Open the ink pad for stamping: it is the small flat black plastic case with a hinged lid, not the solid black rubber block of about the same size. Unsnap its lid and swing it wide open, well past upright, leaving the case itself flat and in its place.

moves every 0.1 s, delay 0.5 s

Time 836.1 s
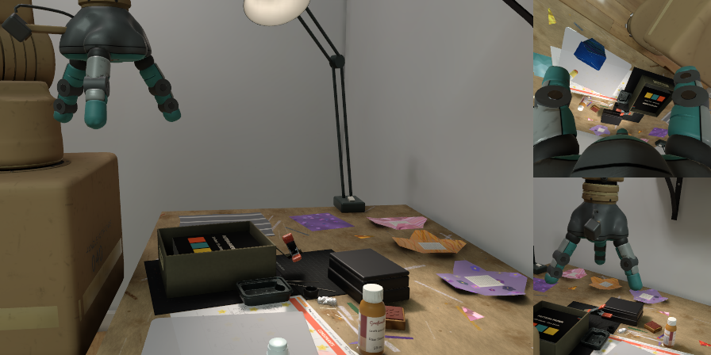C510 R446504401500600500490500600133t500420620i570540620m430540620e381394460

hold
R505502503500502500500
R514507508500504500500
R526512513500505500500
R537517518500506500500
R543520521500505500500
R543521522501504500500
R543521522501504499500
R543521522500504499500
R543522522500503500500
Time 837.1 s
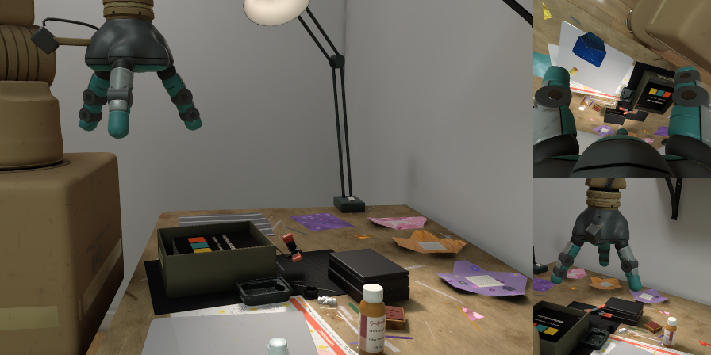C510 R454508405500600500497500600133t500420620i570540620m430540620e385393456

R543522522501503500500
R542522521501503499500
R541523521500503499500
R542524521500503500500
R541524521501503500500
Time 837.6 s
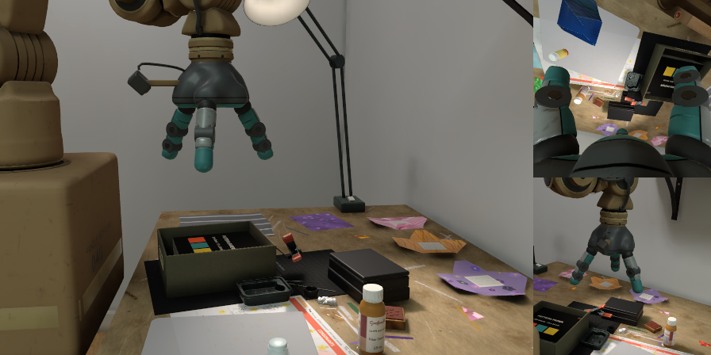C510 R478520417500600499505501600133t500420620i570540620m430540620e408396445

R540524520501503499500
R540525520500503499500
R540527521500504500500
R539528520500504500500
R535528518500504499500
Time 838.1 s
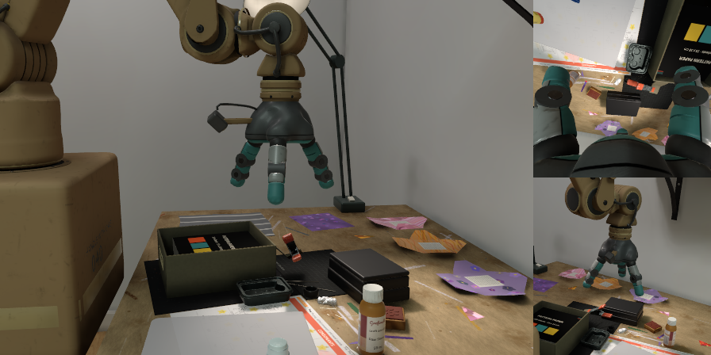C510 R502533428499600500511501599133t500420620i570540620m430540620e432406444

R528525515500504499500
R521521511501503499500
R514516507501502500500
R507510503500501500500
R502504501
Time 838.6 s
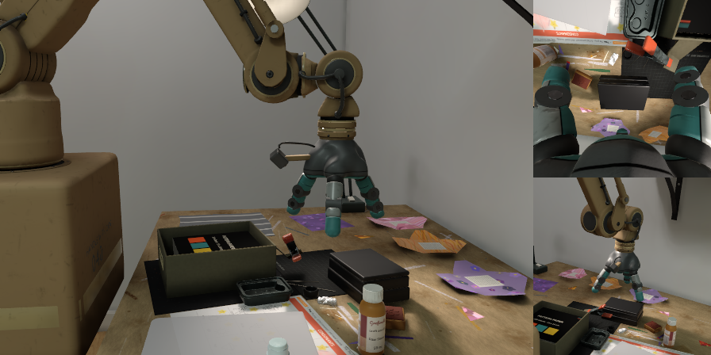C510 R524548439499600500518501598133t500420620i570540620m430540620e453421447

R500500500
hold
hold
hold
R499507499
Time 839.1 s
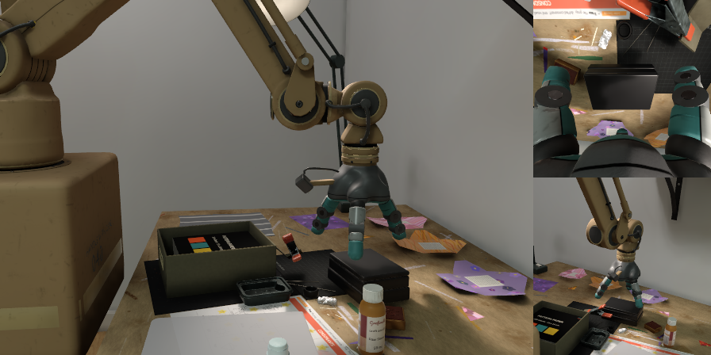C510 R533557444500600500522500598133t500420620i570540620m430540620e462432449

R498515499
R499519499
R499519499
R499515499
R499511500
R500505500
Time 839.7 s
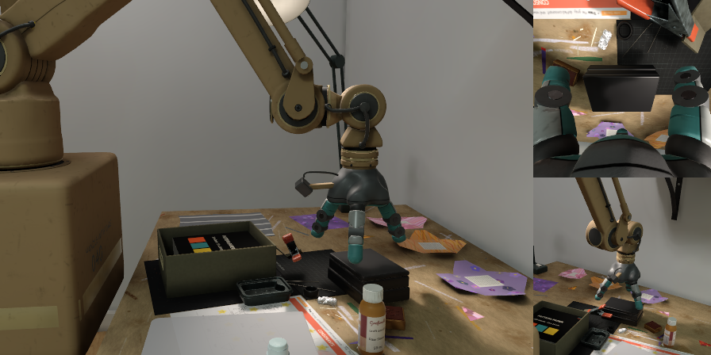C510 R532560444500600500522500598133t500420620i570540620m430540620e463433449

R500501500
hold
hold
Rt500502500i499499500m501499500
Rt500505500i496497500m504497500
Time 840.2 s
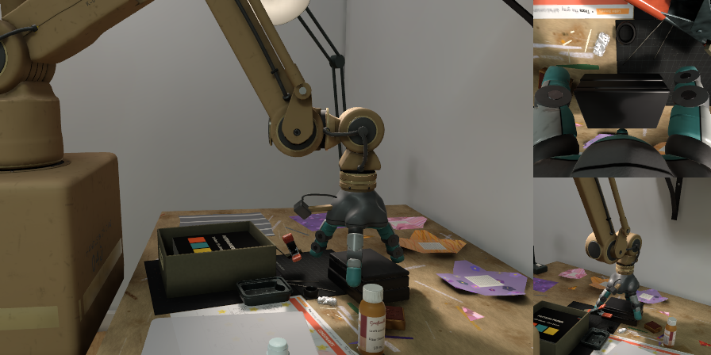C510 R532568443500600500522500598133t500420620i570540620m430540620e467440448

Rt500508500i493496500m507496500
Rt500510500i491495500m509495500
Rt500511499i491495499m509495499
Rt500511499i491495499m497502499
Rt500508500i494497500m497502500
Rt500499501i499500501m505497502
Rt500500502i497498502m510494502
Rt500502501i495497502m513493502
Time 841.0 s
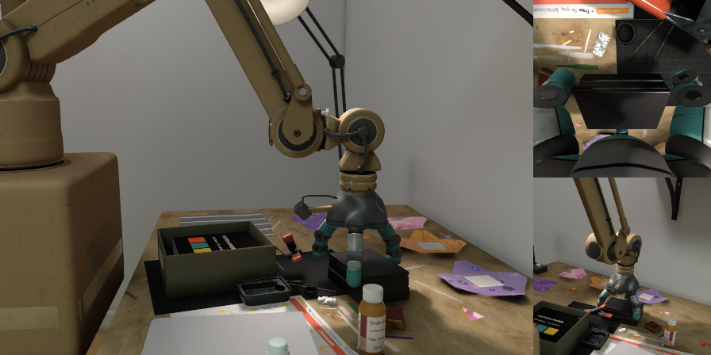C510 R532568443500600500522500598124t500428620i562536620m437536620e467440448

Rm510494501
R500500500500501501500t500505500i493496500m510494501
R500500500499500503500m511494501
R501496500497500509500
R503493501495500514500
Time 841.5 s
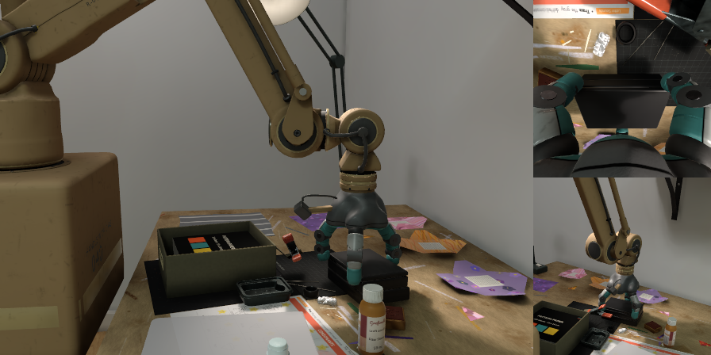C510 R532568443500600500522500598113t500435620i556532620m439535620e467440448

R504492501495500516500
R504491501495500516500
R504491502495500516500
R504492502495500516500
R503495501497500510500
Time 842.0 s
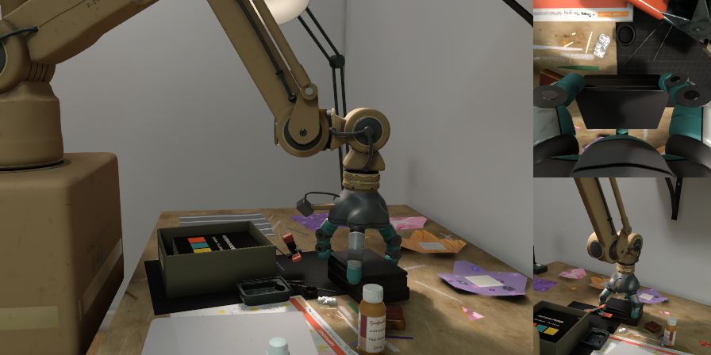C510 R532567443493600498522503597109t500437620i554531621m440535620e467441449

hold
hold
Rt500503500
Rt500499501i499499501m507496502
Rt500493500i506503500m501500501
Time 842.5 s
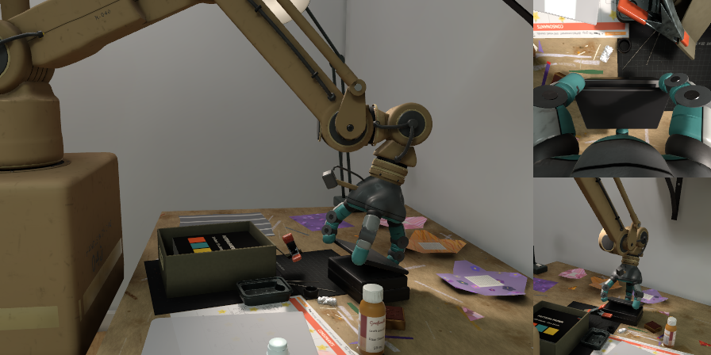C510 R534563444464593489519519596109t500437620i554531621m440535620e472451452

Rt500489499i510506499m496502500
Rt500489499i510506499m496502500
Rt500493499m496502500
Rm498501500
hold
R500499500500500499500
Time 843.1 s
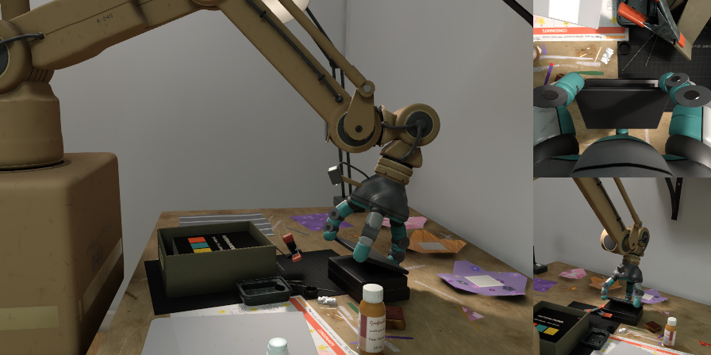C510 R535562444461591488518520596112t500435621i555532621m439535620e472452452

R500497500502500493500
R499494500504500486500t500501500
R495492499505500482500
R493493498505500483500
R495495498504500490500
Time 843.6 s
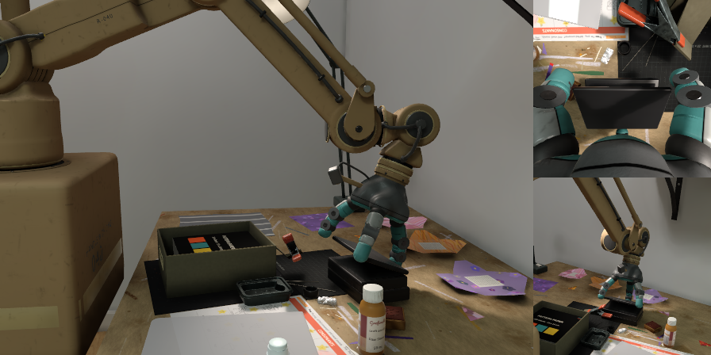C510 R535562444461591488518520596130t500425620i565537620m435538620e472452452

R498498499
hold
hold
R498499500501500495500t500501500i499500500m501499500
R496499499503500491500t500505500i496498500m504498500
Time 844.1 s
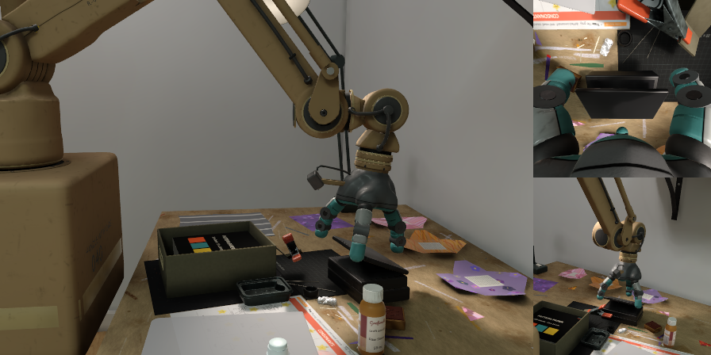C510 R533560444486599495522508597129t500426620i565538620m435538620e466439450

R495498498504500489500t500508500i493496500m507496500
R495499498503500488500t500510500i491495500m509495500
R496500499503500488500t500510500i491495500m510494500
R496501499504500488500t500501500i499499500m502499500
R496502498504500489500t500504500i495497500m506497500
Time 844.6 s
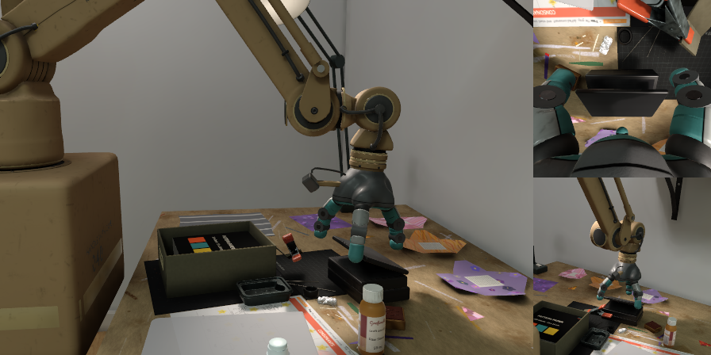C510 R532559443492600497522504597128t500426620i565537620m435537620e465437450

R497504499504500489500t500501500i499500500m501499500
R499507500504500488500t500503500i497498500m503498500
R500509500503500489500t500501500i499500500
R504507501502500492500t500504500i495497500m505497500
R508502503502500495500t500501500i499499500m501500500
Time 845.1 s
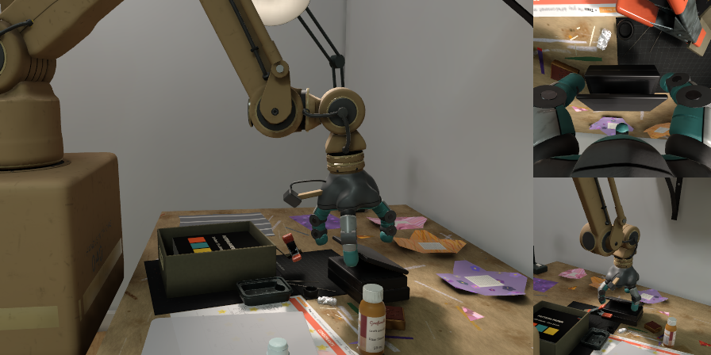C510 R530560443514599504522493597106t500437620i556532620m445532620e461431447

R508495503t500502500i498499500m502499500
R506489502t500499500i501500500m499501500
R507485502
R510482503
R514481505
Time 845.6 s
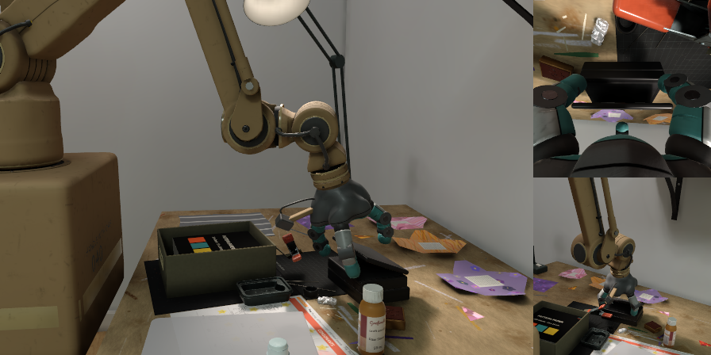C510 R531563443532594509520484597098t500440620i552530620m449529620e461432445

R519481506
R523482507
R527485509
R531490510
R533496511
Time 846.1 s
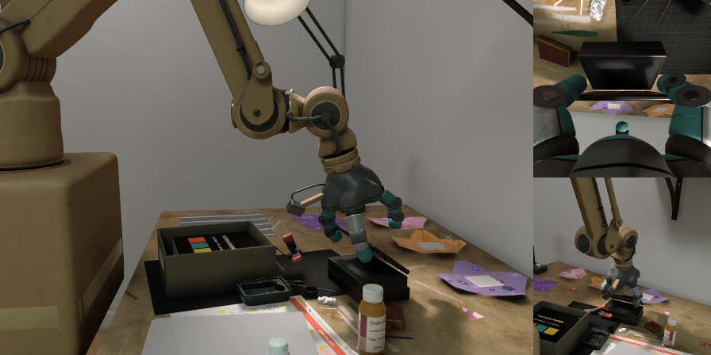C510 R536556444532594510519483597099t500440620i552530620m449530620e459429446

R532504511
R531510510
R527516509
R522520507
R515517505
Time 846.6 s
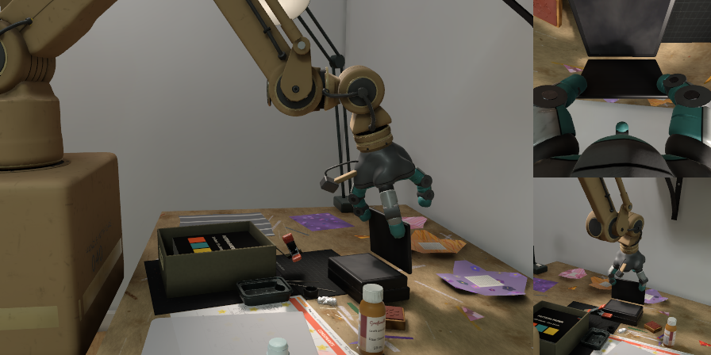C510 R551548449532594510519483597099t500440620i552530620m449530620e459428449

R508511502
R503505501
hold
R499500500
hold
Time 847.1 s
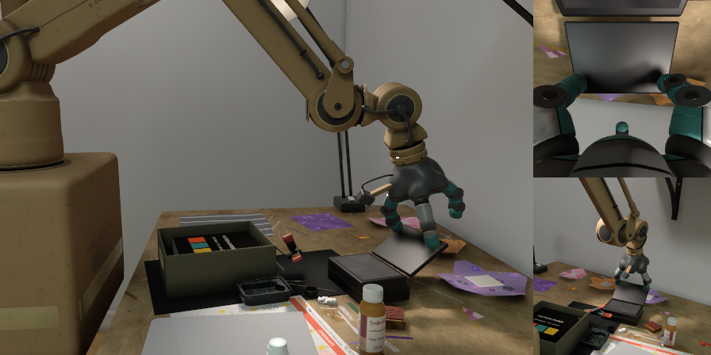C510 R566556454532594510519483597099t500440620i552530620m449530620e467440451

hold
hold
R498488499t500496500i504502500m496503500
R495476499t500492500i507504500m493504500
R490467497t500489500i510505500m490506500
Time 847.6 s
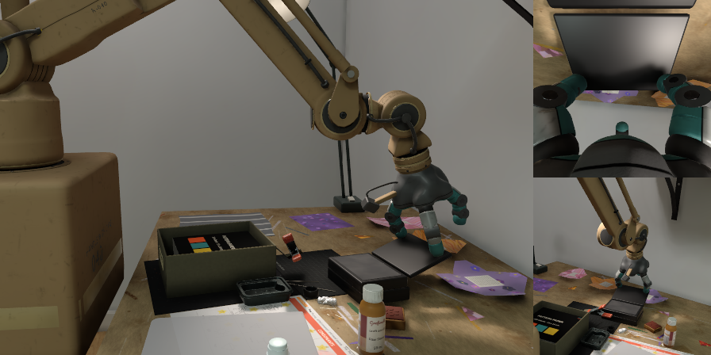C510 R567558454533594510519483597099t500440620i552530620m449530620e469444451

R485462495t500488499i510506499m489506499
R480461493t500491500i511506499m489506499
R478464493t500493500i508504500m493504500
R480472494t500496501i506504500m494503500
R484481495t500495500
R492491497
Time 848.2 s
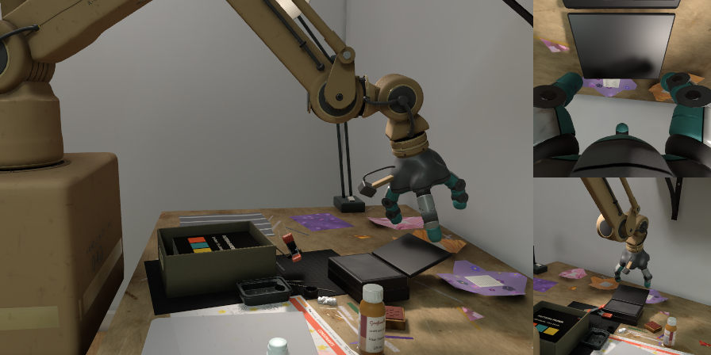C510 R565549453533594510519483597112t500433620i557533620m443533620e465437451

hold
R500500500
hold
hold
hold
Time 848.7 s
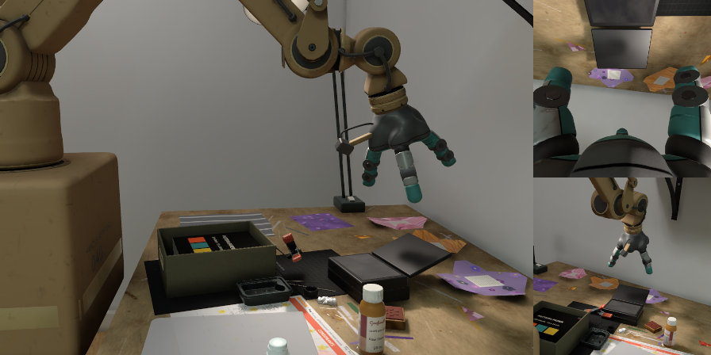C510 R554533450533594510519483597133t500421620i570540619m431540619e453421450

hold
hold
hold
hold
hold
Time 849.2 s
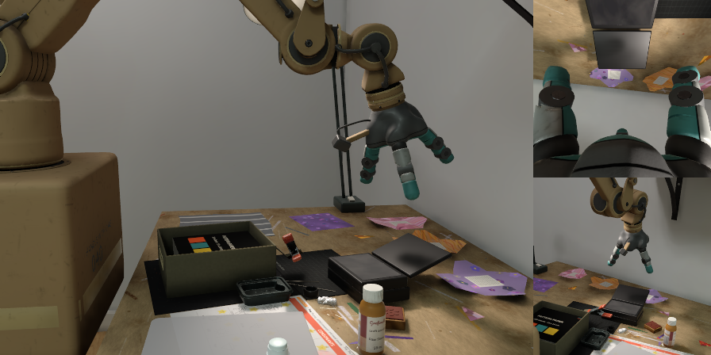C510 R554532450533594510519483597133t500419620i570540620m430540620e452421450

hold
hold
hold
hold
hold
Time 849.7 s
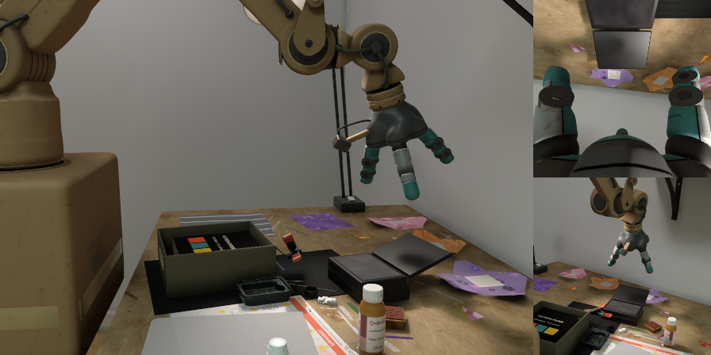C510 R554532450533594510519483597133t500419620i570540620m431540620e453421450

hold
hold
hold
hold
hold
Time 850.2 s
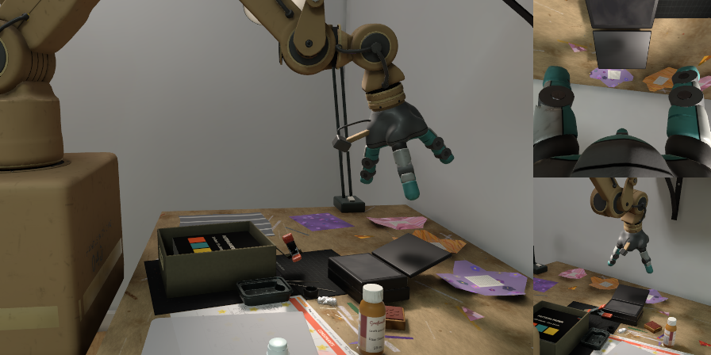C510 R554532450533594510519483597133t500419620i570540620m431540620e453421450

done
